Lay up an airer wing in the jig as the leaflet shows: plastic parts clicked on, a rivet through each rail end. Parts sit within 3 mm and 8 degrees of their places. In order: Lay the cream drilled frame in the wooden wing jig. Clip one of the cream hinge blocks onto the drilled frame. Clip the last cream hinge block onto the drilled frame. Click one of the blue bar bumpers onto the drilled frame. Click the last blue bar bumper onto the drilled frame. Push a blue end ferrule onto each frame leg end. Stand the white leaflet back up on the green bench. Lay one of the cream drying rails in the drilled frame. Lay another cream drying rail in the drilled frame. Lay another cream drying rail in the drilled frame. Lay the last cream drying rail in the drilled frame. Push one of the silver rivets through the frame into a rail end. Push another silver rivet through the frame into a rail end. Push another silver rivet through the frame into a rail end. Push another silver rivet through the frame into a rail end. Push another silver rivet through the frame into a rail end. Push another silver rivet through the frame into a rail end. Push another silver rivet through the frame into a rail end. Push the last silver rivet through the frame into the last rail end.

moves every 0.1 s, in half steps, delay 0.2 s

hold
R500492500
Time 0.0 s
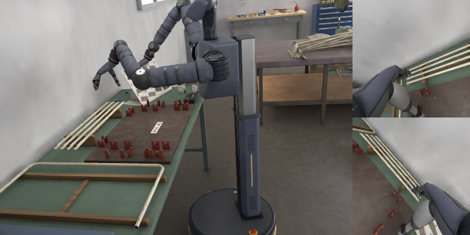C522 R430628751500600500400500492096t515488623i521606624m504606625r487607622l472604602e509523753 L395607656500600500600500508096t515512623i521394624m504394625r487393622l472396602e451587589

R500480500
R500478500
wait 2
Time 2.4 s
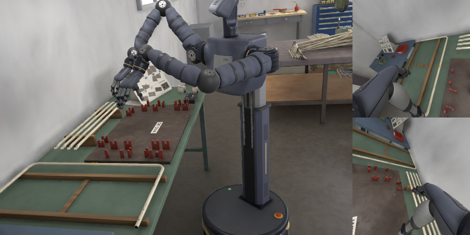C522 R413624672500600500423500436096t515488623i521606624m504606625r487607622l472604602e479521722 L439607575500600500577500564096t515512623i521394624m504394625r487393622l472396602e520587553

B477498580
B478498577
L499500502 B479498573
B480498568
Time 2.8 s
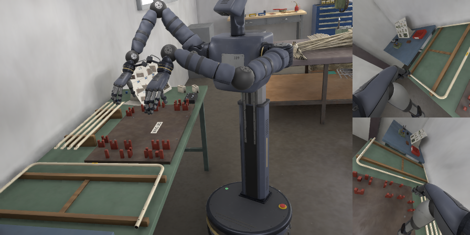C522 R422624637500600500443500418096t515488623i521606624m504606625r487607622l472604602e471521701 L473607551500600500557500582096t515512623i521394624m504394625r487393622l472396602e561587552

R499500502 B481498562
B483499556
L499500502 B486499550
R499500502 B488499544
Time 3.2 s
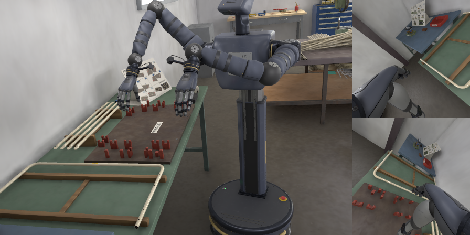C522 R432624617500600500458500409096t515488623i521606624m504606625r487607622l472604602e470521689 L497607541500600500542500591096t515512623i521394624m504394625r487393622l472396602e581587556

B490499536
L498500499 B492499527
R499500502 L499500502 B494499519
B497499511
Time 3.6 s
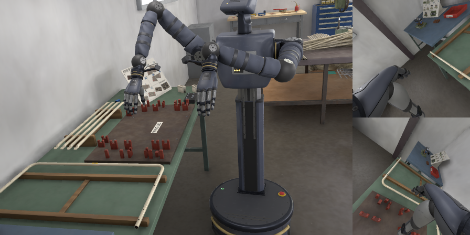C522 R441624604500600500469500405096t515488623i521606624m504606625r487607622l472604602e470521680 L515607536500600500531500595096t515512623i521394624m504394625r487393622l472396602e598587562

R497500503 L496500502 B500499504
B506499498
B514499494
B522499492
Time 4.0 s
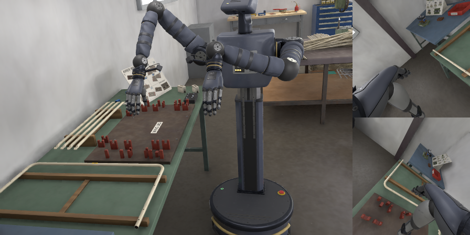C522 R443624602500600500472500404096t515488623i521606624m504606625r487607622l472604602e470521678 L518607536500600500528500596096t515512623i521394624m504394625r487393622l472396602e602587564

B528499491
B535499488
B542499484
B549499481
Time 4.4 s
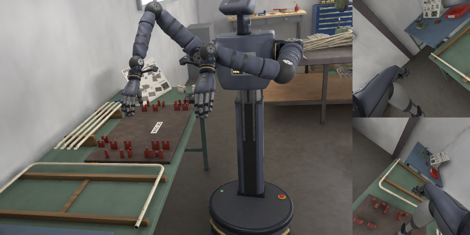C522 R436624597500600500467500406096t515488623i521606624m504606625r487607622l472604602e467521672 L508607528500600500533500594096t515512623i521394624m504394625r487393622l472396602e593587552

B554499478
R497502498 L497502498 B559499475
B563499472
B566498469
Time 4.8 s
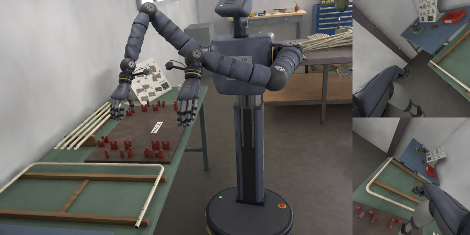C522 R425624588500600500461500408096t515488623i521606624m504606625r487607622l472604602e462521662 L493607514500600500539500592096t515512623i521394624m504394625r487393622l472396602e581587536

B569498467
B571498467
B573498467
B573498465
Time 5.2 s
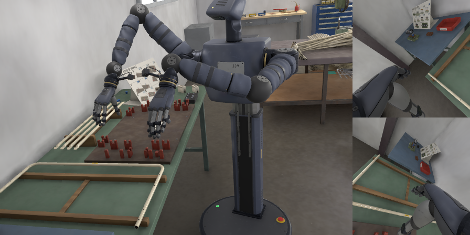C522 R408624577500600500453500412096t515488623i521606624m504606625r487607622l472604602e452521648 L468607497500600500547500588096t515512623i521394624m504394625r487393622l472396602e559587511

B573498465
B572498465
R501500503 B570498466
B567498467
